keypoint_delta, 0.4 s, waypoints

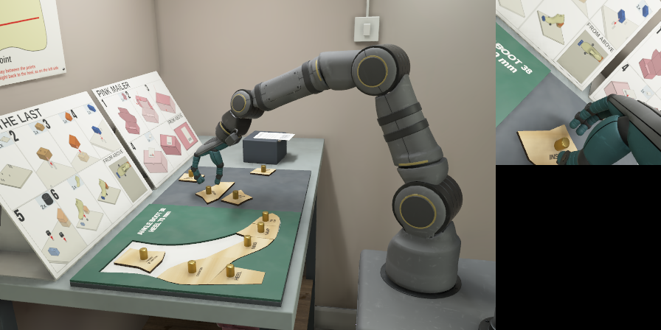R -106 372 1050, 1 100 0, -93 0 38, 31, tips 12 18 105, 20 61 105, 6 61 106. Base. Camera 1244, -1 31 95, 100 3 0

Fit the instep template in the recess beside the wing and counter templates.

R499506503494501503502501499t500502500i500499500m500498500 B500500500
